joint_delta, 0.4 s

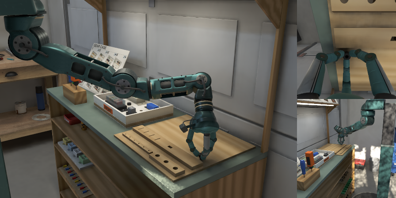R joints 35 60 37 -40 -92 -99, 515 -395 876, 0 0 -100, 50 87 0, 15, tips 0 -15 152, 14 8 152, -14 8 151. Torso joints 615. Base. Camera -148 -1057 1389, 52 79 -32, 83 -56 -1

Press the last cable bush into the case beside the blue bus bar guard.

R442420739471389388485t500510495i487492493m513493494 B500500500
